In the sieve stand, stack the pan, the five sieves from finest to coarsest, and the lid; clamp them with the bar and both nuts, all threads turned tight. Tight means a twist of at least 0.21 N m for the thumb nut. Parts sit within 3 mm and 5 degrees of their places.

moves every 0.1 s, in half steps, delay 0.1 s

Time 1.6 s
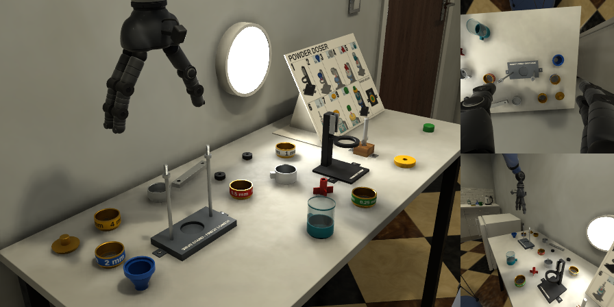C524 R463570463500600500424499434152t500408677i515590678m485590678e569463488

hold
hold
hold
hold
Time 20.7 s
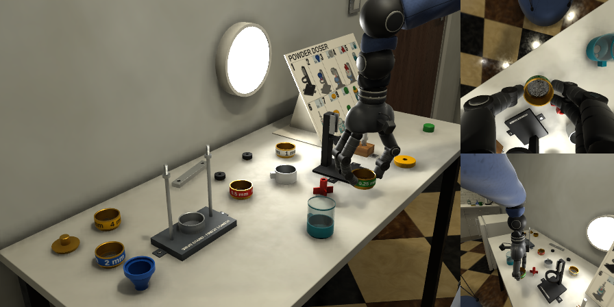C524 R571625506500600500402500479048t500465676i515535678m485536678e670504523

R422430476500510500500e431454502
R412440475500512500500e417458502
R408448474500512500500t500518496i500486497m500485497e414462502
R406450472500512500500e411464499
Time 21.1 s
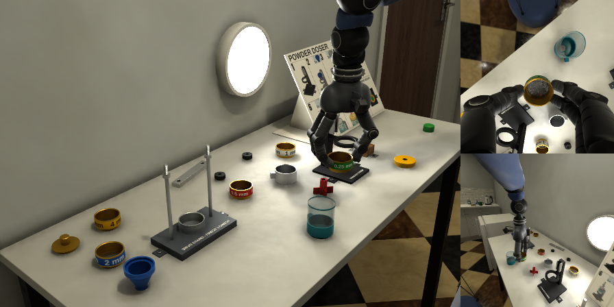C524 R553612501500600500401500487048t500465676i515535678m485536678e652493523

R406452472500514500500e414468496
R405452471499514501500t500517495i500487497e415470492
R408452471499512501500e418472489
R406450472501512501500t500516496i500488497m500487497e416472488
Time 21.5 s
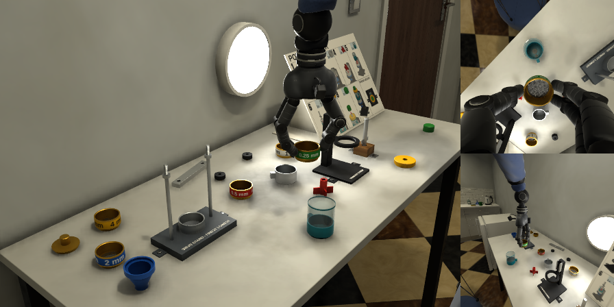C524 R533602495501600500400501497048t500465676i515535678m485536678e632485521

R406452472501512501500t500515496e416476485
R405454471499512501500e416456471
R406454469499514501500e418444458
R406450469501514501500e421456461
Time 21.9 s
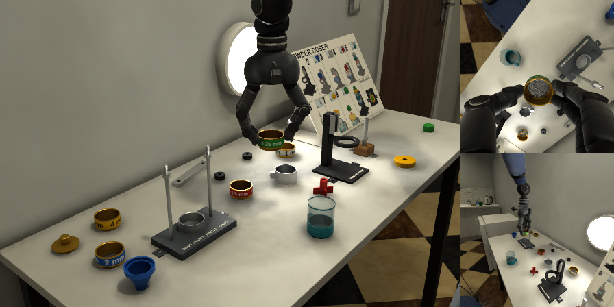C524 R512593490501600500400501507048t500465676i515535678m485536678e613474514

R408454471501512501500e421476469
R405456474501512501500e421486472
R404468472499514501500e416494471
R404484470499514501500e414502471
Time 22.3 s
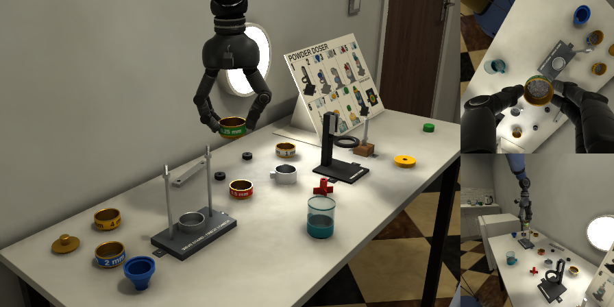C524 R492584484501600500401501517048t500465676i515535678m485536678e594470506

R412512472501512501500
R423540475501510501500
R448568482501506501500
R470588490501504501500e456558513
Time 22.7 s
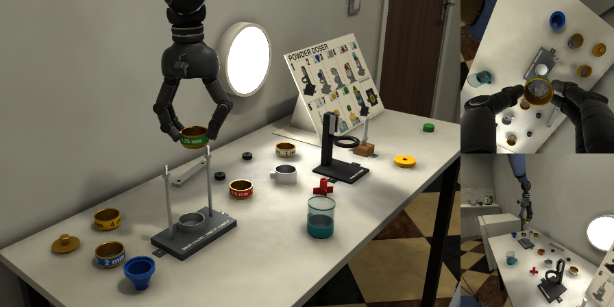C524 R475592479501600500403501524048t500465676i515535678m485536678e577476503

R490598496e472560520
R500604497
R501606496e482584533
R501598496e483580528
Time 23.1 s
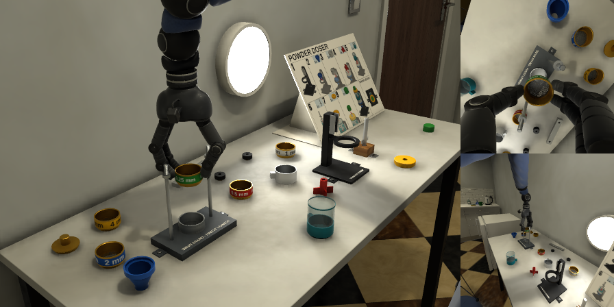C524 R474614479501600500403501525048t500465676i515535678m485536678e571490507

R501574496e489554517
R501546496
R501520496
hold
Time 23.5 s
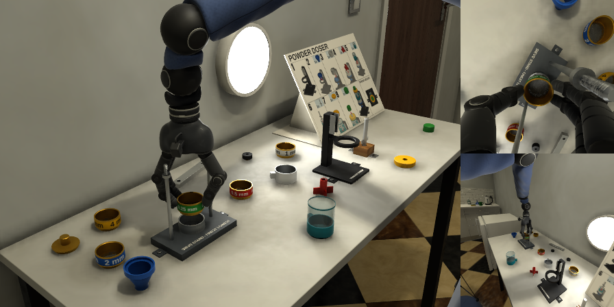C524 R474627479501600500403501525048t500465676i515535678m485536678e569498509

hold
hold
R499508499
R499518499
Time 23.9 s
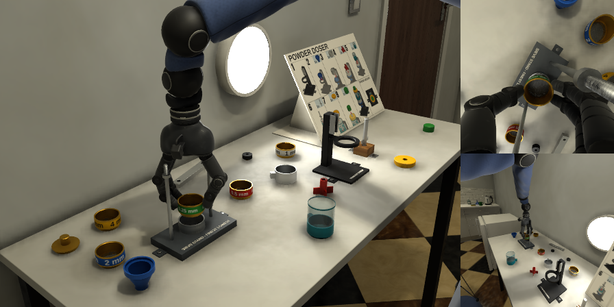C524 R474627479500600500403500525048t500465676i515535678m485536678e569499510

R499522499
R500520497
R500516497
R500510497
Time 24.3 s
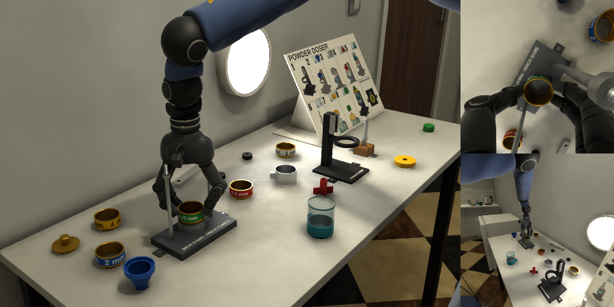C524 R474632479501600500403501525048t500465676i515535678m485536678e567502510

R500506497
R500504497
hold
hold
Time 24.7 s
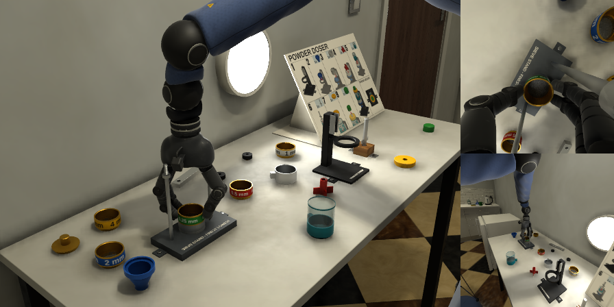C524 R474633479500600500403500525048t500465676i515535678m485536678e567503510

Rt500508498i500494499m500493499
Rt500501500i500500501m500500501
Rt500499500i500502500m500502500
Rt500498500i500503500m500503500
Rt500496500i500503500m500503500
Ri500503500m500503500
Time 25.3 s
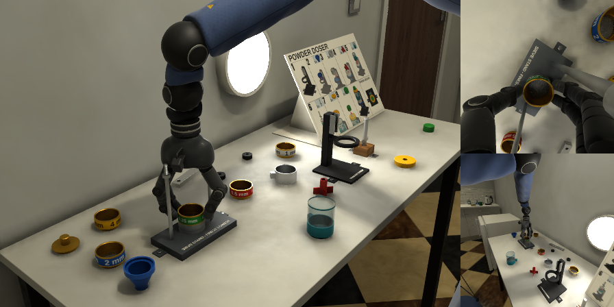C524 R474634479500600500403500525054t500462677i515538678m485539678e567503510

Rt500497500m500502500
hold
R500488497t500495500i500505500m500504500
R500470497t500495500e507484499
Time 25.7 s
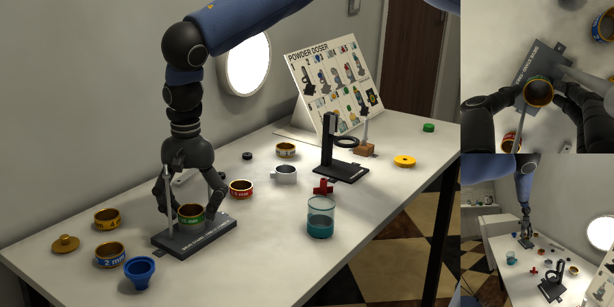C524 R474633479500600500403500525060t500458677i515541678m485541678e567503510

R500442497e513468496
R500412497e518448490
R501394499500500500500e524438487
R501388501e525440486
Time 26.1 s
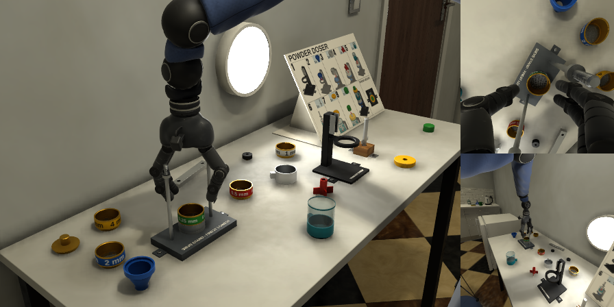C524 R474616479500600500403500525067t500454676i515544678m485544678e572492508

R509396514e531448491
R521408532e544454498
R536432552e554466508
R549462570e562484519
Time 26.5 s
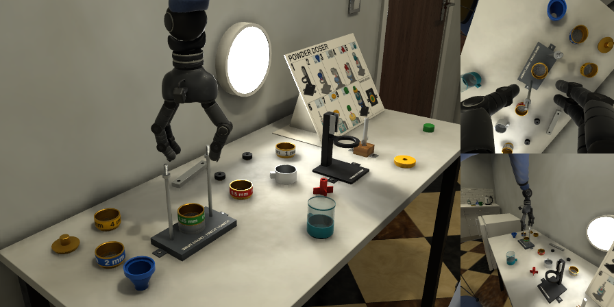C524 R478597486500600500403500525067t500454676i515544678m485544678e582481508

R554494579e562504528
R557524582e558520532
R551550573e545534534
R543570562e534544534
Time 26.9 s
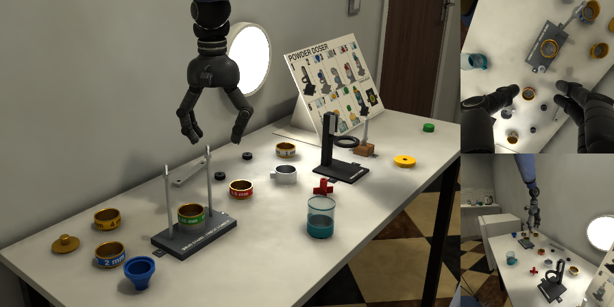C524 R490601504500600500403500525067t500454676i515544678m485544678e594484514

R539584552e527552532
R537588551e524554530
R536590546e520556528
R533590544e516560527
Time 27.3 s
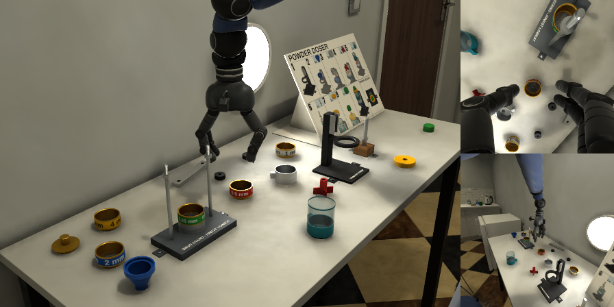C524 R498621515500600499403500525067t500454676i515544678m485544678e599494521

R526580531e510552521
R516560518e503540514
R506530506e500524508
R501510499e499514504
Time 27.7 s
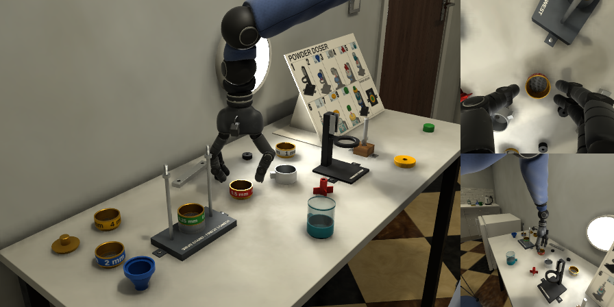C524 R502634521500600500403500525067t500454676i515544678m485544678e600502524

Re499506501
hold
hold
R499506499
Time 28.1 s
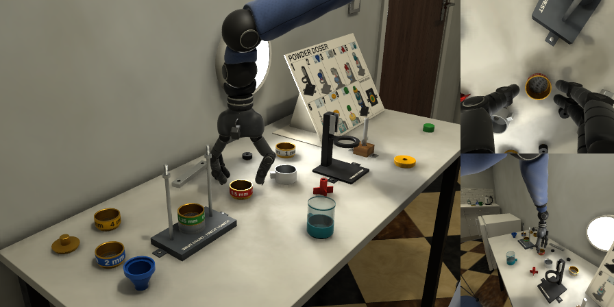C524 R502635521500600500403500525067t500454676i515544678m485544678e600502524

R500516500
R500520500
R500518497t500504500i500496500m500496500
R500516494t500511500i500489500m500489500
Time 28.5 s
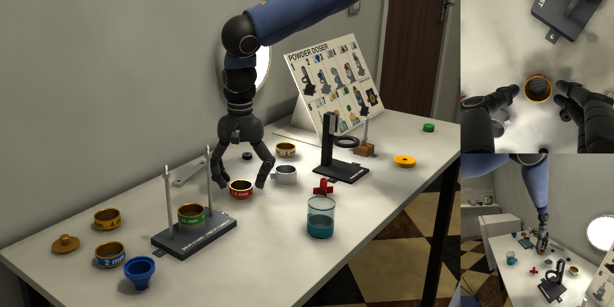C524 R501639521500600500403500525066t500455677i515544678m485543678e600505524

R500510497t500507499i500494499m500494499
R500504497t500502500i500498500m500497500
Rt500502500i500498500m500498500
Rt500514497i500490498m500489498
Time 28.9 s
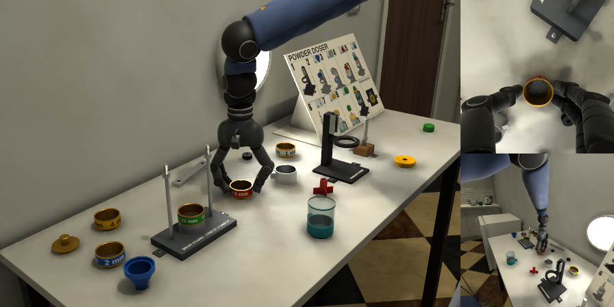C524 R502641521500600500403500525054t500461676i515537678m485537678e599507525

Rt500525493i500481495m500481495
Rt500529490i500478494m500476493
R499494499t500526492i500480495m500478494
R499488499t500525492
R500478497t500524493i500481496m500479495
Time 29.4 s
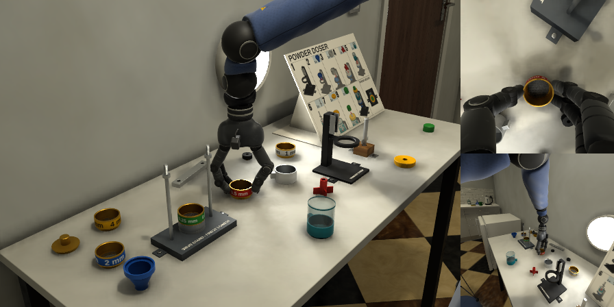C524 R501640521500600500403500525048t500465676i515534677m485536678e599506525

R500466497t500523493i500482496m500480495e506484497
R500460497t500522494i500483496e506478494
R500464497t500521494m500482496e504484496
R500474497t500520494i500484496e504492499
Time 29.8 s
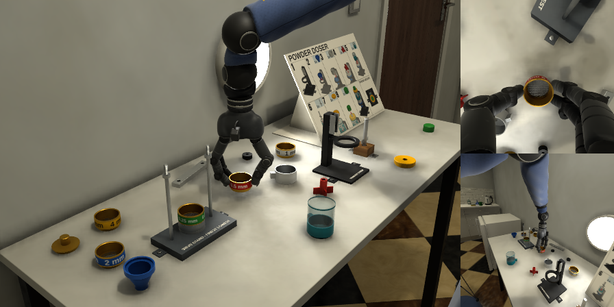C524 R501634521500600500403500525048t500465676i515534678m485535678e601502524

R500486497e500498500
R500494497t500520495m500483496e497502500
Ri500485497
Rt500519495
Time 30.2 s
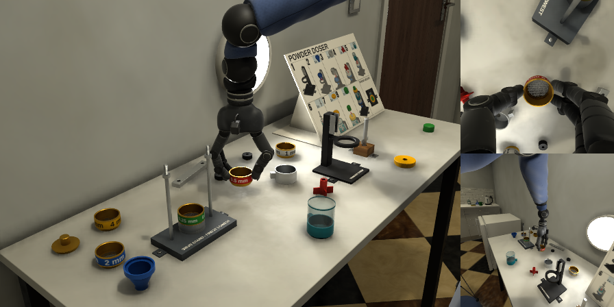C524 R502632521500600500403500525048t500464676i515534678m485535678e601501523

R500494497
R496482493
R491462486t500518495i500486496m500484496
R484436473i500486497m500485497
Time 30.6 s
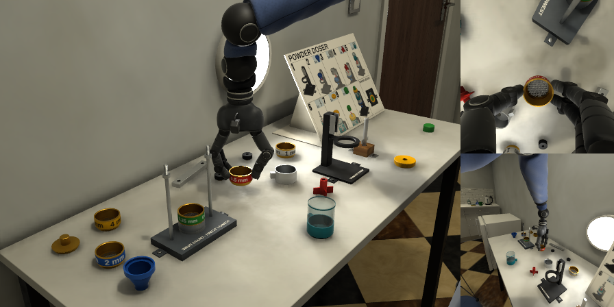C524 R501630520500600500403500525048t500464676i515534678m485535678e601499523

R477412463i500487497e493456482
R474402461500502500500e487448476
R473400459e486448475
R474402461e486452475
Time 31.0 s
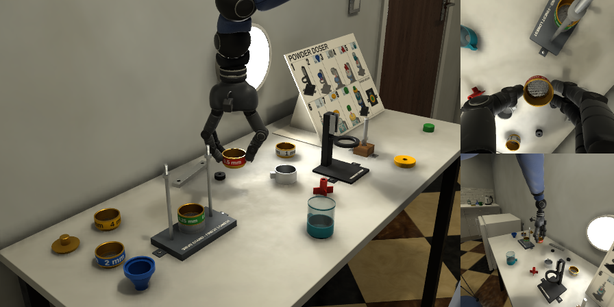C524 R496611513499600500403499526048t500464676i515534678m485536678e599488518

R473402459e483452472
R469406452t500517496e479454470
R461414442e469458469
R454434430e454452458
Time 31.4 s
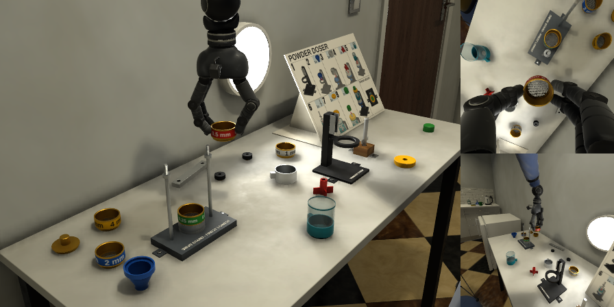C524 R490591504499600500403499526048t500464676i515534678m485536678e595477511

R446454421e445448448
R444484417e438474458
R447514420t500516496i500488497m500486497e439506476
R457546435e442530493
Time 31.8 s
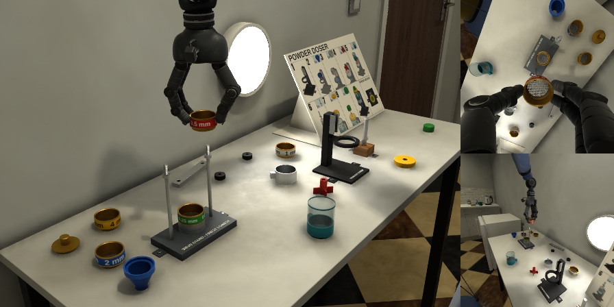C524 R479584487500600500403500526048t500464676i515534678m485535678e582470502

R470570454e452558514
R486588472
R496602487
R500604494e479568524
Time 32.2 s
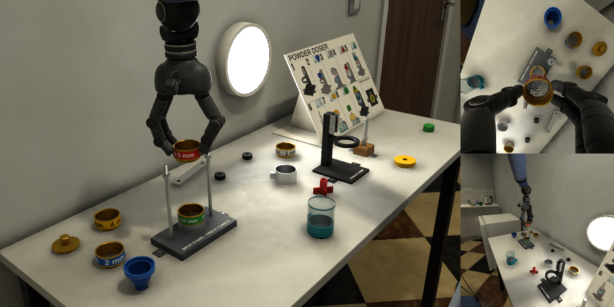C524 R474601479500600500403500526048t500464676i515534678m485535678e574483505

R500598497e480562520
R500572497e485548516
R500546497e492534511
R501520496
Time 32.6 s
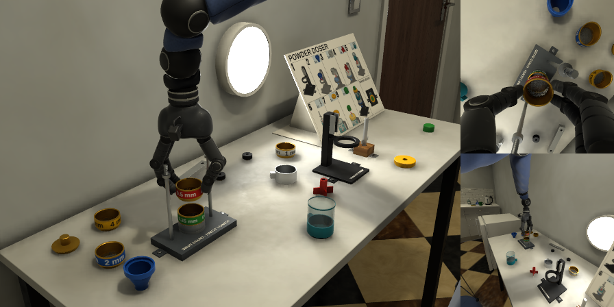C524 R473620479500600500403500526048t500464676i515534678m485535678e570492508

hold
R500496497
hold
hold
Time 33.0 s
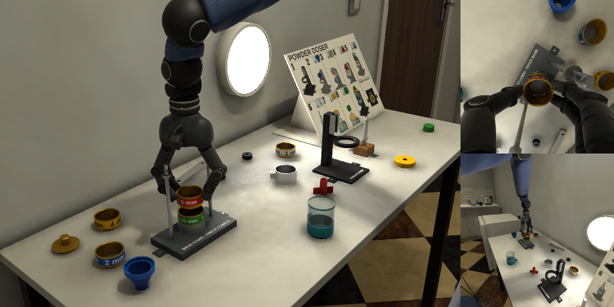C524 R474622479500600500403500526048t500464676i515534678m485535678e570493508

hold
R499508499
R500518500
R500520500
R499516499
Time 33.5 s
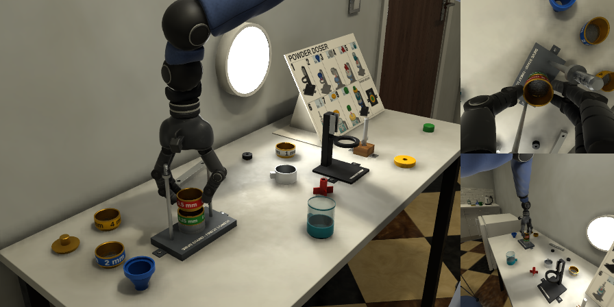C524 R474625479500600500403500526048t500464676i515534678m485535678e569496509

R499512496
R501508496
R500506497
R500504497
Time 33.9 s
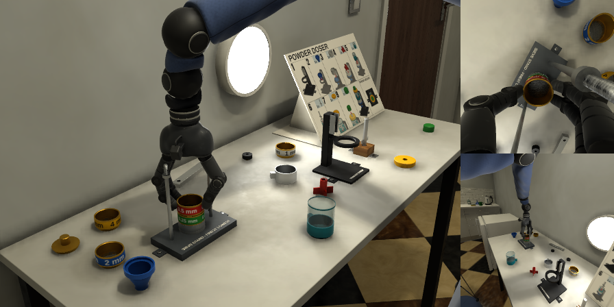C524 R474628479500600500403500526048t500464676i515534678m485535678e569497509

R500502497
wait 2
Rt500508498i500494499m500493499
Rt500501500i500500501m500499500
Rt500499500i500501500m500502500
Rt500498500i500503500m500503500
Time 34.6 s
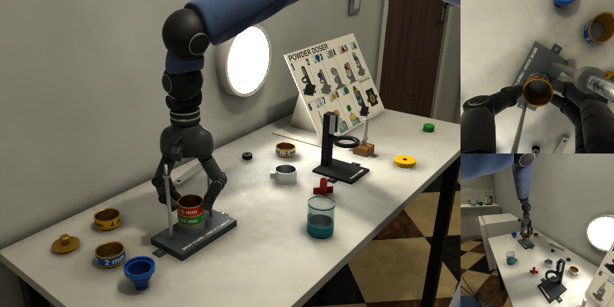C524 R473628479500600500403500526051t500462676i515535678m485536678e568498509

Rt500497500i500504500m500504500
Rt500497500
Rt500497500i500503500
hold
R500488497t500495500i500505500m500505500
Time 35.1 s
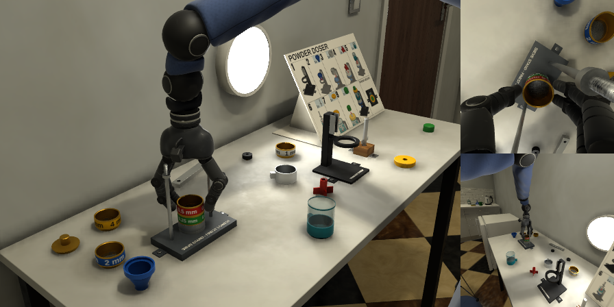C524 R473628479500600500403500526059t500459676i515540678m485540678e568498509

R501472499i500505500e506484497
R501446501e514466494
R503416503e520454491
R506396506e527446490
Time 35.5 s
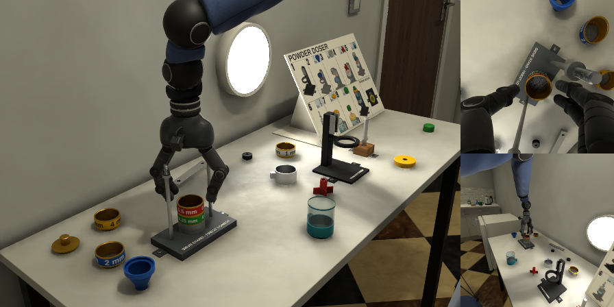C524 R474618480499600500403500526067t500455676i515544678m485544678e572490508

R509394511e530444487
R516402524e537450491
R524418541e545460500
R537444559e551476511
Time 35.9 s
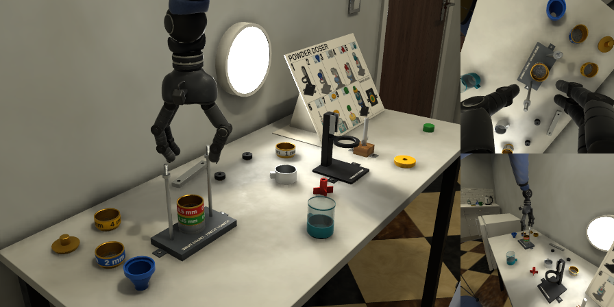C524 R477597485499600500403499526067t500455676i515544678m485544678e581479506

R549474576e557492519
R554500585e557506525
R557516587e554516528
R556522583e551520528
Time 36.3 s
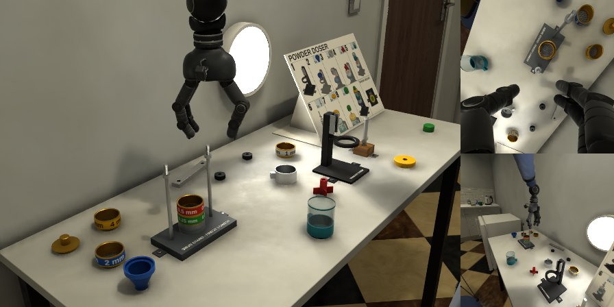C524 R488596503499600499403500526067t500455676i515544678m485545678e594478511

R556526583e550522527
R554526585e548522525
R554526585e544522524
R557526584e541522521
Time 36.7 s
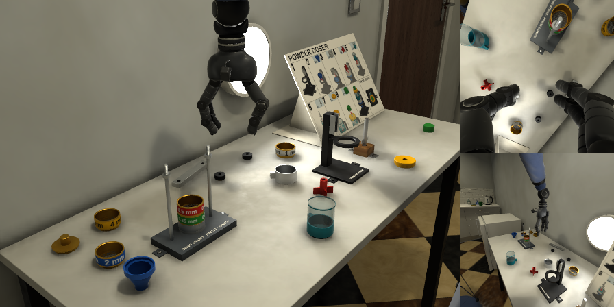C524 R500602523500600499403500526067t500455676i515544678m485545678e605482517

R556526583e543524520
R554524585e538526518
R556524586e534524517
R556524583e533524515
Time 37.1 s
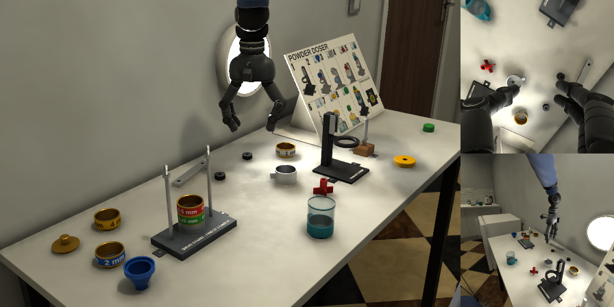C524 R512608542500600499403500526067t500455676i515544678m485545678e614487521

R556524583e531530517
R554524585e534552525
R556526586e533552524
R556534583
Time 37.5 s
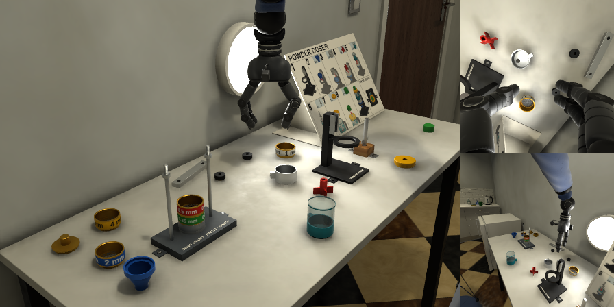C524 R524614561500600499403500526067t500455676i515544678m485545678e623495525

R550538577
R546552568e510554518
R537568556e509572523
R527572538
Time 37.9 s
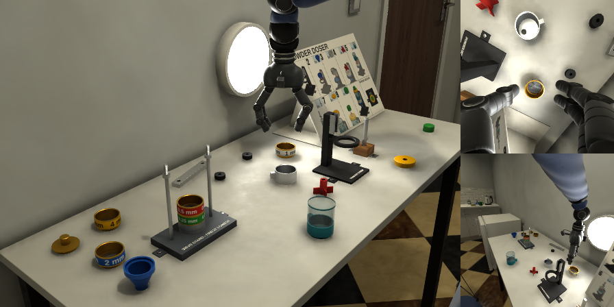C524 R534626577500600499403500526067t500455676i515544678m485545678e626505529

R514556520
R504530504
R500508497
hold
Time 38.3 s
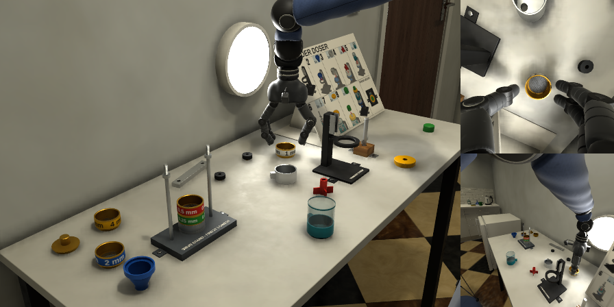C524 R536635580500600500403500526067t500455676i515544678m485545678e627511530

hold
R499506499
R499516499
R499522499e492528506
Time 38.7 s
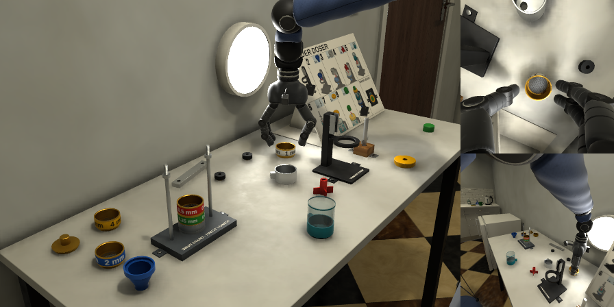C524 R536637580500600500403500526067t500455676i515544678m485545678e626512530

R499522499t500504500i500496500m500496500e497542509
R500518497t500511500i500489500m500489500e497540509
R501512496t500507499i500494499m500494499e496522504
Rt500502500i500498500m500498500e493508501
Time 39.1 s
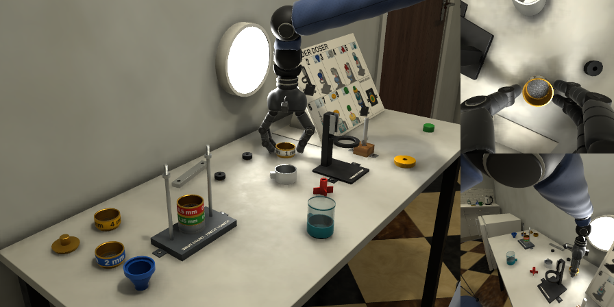C524 R536641580500600500403500526053t500462676i515537678m485538678e627517532

Rt500502500i500498500m500498500
Rt500513497i500489498m500489498
Rt500525493i500481495m500481495
Rt500529490i500478494m500477494
